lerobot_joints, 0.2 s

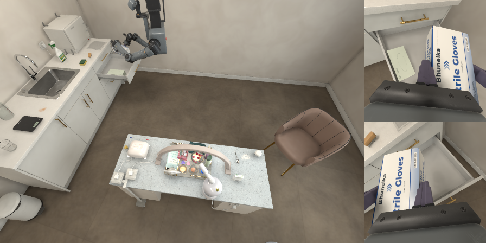R joints 5 5 15 130 -51 -97 -108, 487 -347 1009, 59 -31 -75, -58 -81 -12, 0. L joints 62 -9 -59 62 -55 -38 -101, 581 -241 1008, 37 -55 -75, -73 -67 12, 0. Torso joints 445. Base. Camera -71 1906 2246, -6 -58 -82, -99 11 0
{"right_j1.pos": 4.5, "right_j2.pos": 4.9, "right_j3.pos": 15.1, "right_j4.pos": 129.6, "right_j5.pos": -50.6, "right_j6.pos": -97.0, "right_j7.pos": -107.6, "right_grip.pos": 0, "left_j1.pos": 62.2, "left_j2.pos": -8.9, "left_j3.pos": -58.5, "left_j4.pos": 62.4, "left_j5.pos": -54.8, "left_j6.pos": -37.9, "left_j7.pos": -100.6, "left_grip.pos": 0, "t1.pos": 444.6, "forward.pos": 0.0, "left.pos": 0.0, "turn_left.pos": 0.0}

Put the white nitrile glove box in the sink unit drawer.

{"right_j1.pos": 4.4, "right_j2.pos": 4.7, "right_j3.pos": 14.9, "right_j4.pos": 129.9, "right_j5.pos": -50.6, "right_j6.pos": -96.6, "right_j7.pos": -107.6, "right_grip.pos": 0, "left_j1.pos": 61.7, "left_j2.pos": -8.8, "left_j3.pos": -58.5, "left_j4.pos": 63.3, "left_j5.pos": -54.8, "left_j6.pos": -37.7, "left_j7.pos": -100.3, "left_grip.pos": 0, "t1.pos": 444.7, "forward.pos": 21.3, "left.pos": -17.6, "turn_left.pos": -0.1}
